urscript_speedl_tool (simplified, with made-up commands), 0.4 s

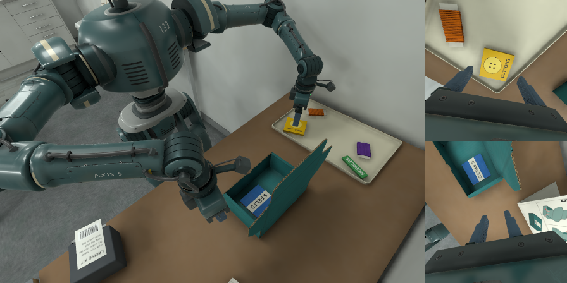R -41 464 211, 16 99 3, 43 -4 -90, 36. L 278 604 651, 0 100 0, -40 0 -92, 97. Base. Camera 1459, -8 74 66, 99 11 0

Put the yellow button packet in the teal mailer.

right: speedl(in_tool([0.000, 0.000, 0.000, 0.00, 0.00, 0.00]), a=5)
right: rq_move(172)
left: speedl(in_tool([0.003, -0.004, 0.083, 0.00, 0.00, 0.03]), a=5)
left: rq_move(29)
set_base([0.000, 0.000, 0.000])
